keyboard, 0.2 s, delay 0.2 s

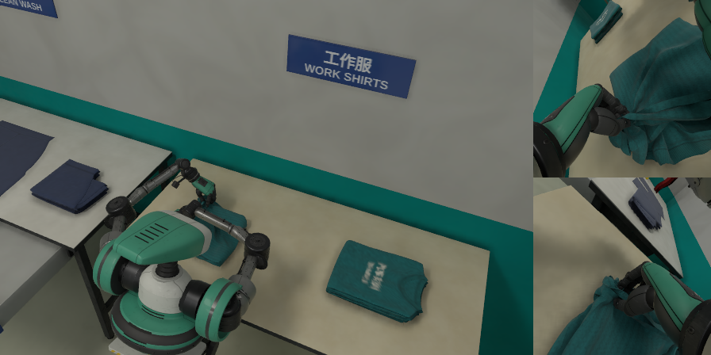R -360 1501 1386, 4 99 9, -87 -1 49, 10, tips 15 32 125, 21 58 126, 4 56 126, -12 52 122, -28 59 109. L -242 1466 1533, 3 100 7, -93 0 37, 2, tips 15 -35 125, 22 -52 126, 2 -52 126, -13 -48 122, -28 -49 110. Base. Camera 2336, 1 65 76, 100 -2 0

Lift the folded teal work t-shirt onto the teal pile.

R> x10 index 0 -4 -1 middle 0 -3 -1 little -1 -3 0 L> x2
